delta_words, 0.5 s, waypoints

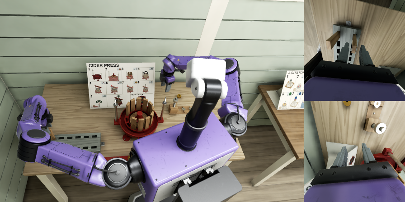R 184 1034 952, 0 100 0, 43 0 -90, 45. L -455 1061 623, 1 100 0, -11 0 99, 34. Base. Camera 1198, 7 78 63, 100 -9 0

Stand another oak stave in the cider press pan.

R right 0 L left 1 down 15 tipaway 0 B500500500
